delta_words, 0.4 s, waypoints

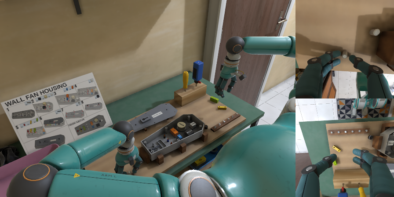R 337 563 761, -1 100 0, -85 -1 -53, 39, tips 0 -29 145, 12 28 147, -12 28 147. L -123 692 430, -3 100 -2, 85 4 52, 20, tips 0 20 146, 12 -18 146, -12 -18 146. Base. Camera 736, -5 60 80, 100 7 0

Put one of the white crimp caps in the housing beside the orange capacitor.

R right 0 open 1t500501500i500499500m500500500 L right 0 tipaway 0 close 10t500495500i500504500m500504500 B500500500
